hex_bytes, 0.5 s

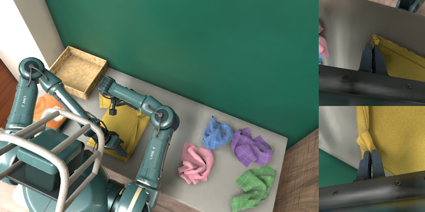R -56 1065 579, 54 84 0, -84 54 8, 5. L -105 1094 362, 55 80 -23, -73 60 32, 4. Base. Camera 1911, 4 88 48, 100 -5 0

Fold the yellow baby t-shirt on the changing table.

796A1D8769BC72662BF127FE8B37FA9B18087FAFFF800800800
